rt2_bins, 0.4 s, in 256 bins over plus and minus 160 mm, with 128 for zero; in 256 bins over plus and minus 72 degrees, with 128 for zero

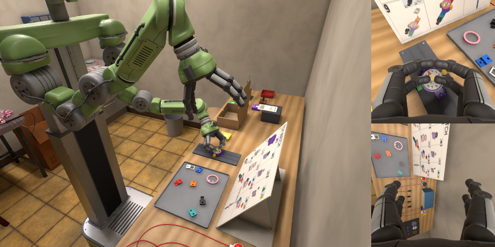R 694 -93 486, 41 11 -90, 90 8 42, 126, tips 18 -74 147, 18 74 147, -18 74 147, -18 -74 147. L 594 251 45, 62 -40 -68, -54 -84 0, 0, tips 18 8 130, 18 -5 130, -18 -12 131, -18 10 131. Base. Camera 866 -565 748, -41 74 -53, 89 46 -5

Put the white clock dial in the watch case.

0 128 128 128 128 128 128 0 128 128 128 128 128 128 128 128 128 128 128 128 127 128 124 128 128 128 255 128 128 128 128 128 128 128 128 128 128 128 128 128 128 128
